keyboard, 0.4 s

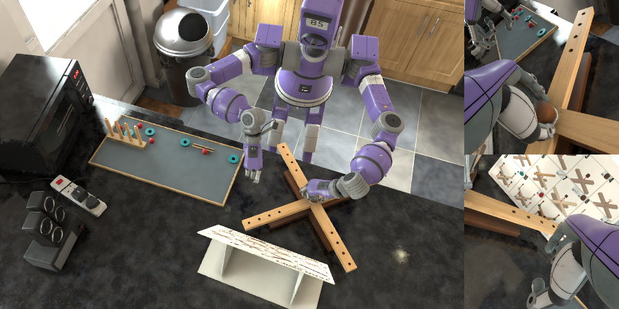R 94 1212 746, 0 100 0, -1 0 -100, 28, tips 16 18 107, 16 76 107, 6 44 74, -10 40 66. L 313 1251 666, 1 100 0, 90 0 -43, 33, tips 15 -23 124, 24 -72 125, 6 -71 124, -10 -43 56. Base. Camera 1345, 1 82 57, 100 -1 0

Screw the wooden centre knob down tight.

R> x1 L> w1 q5 z4 thumb 0 1 0 middle 0 -2 1 ring 0 3 7
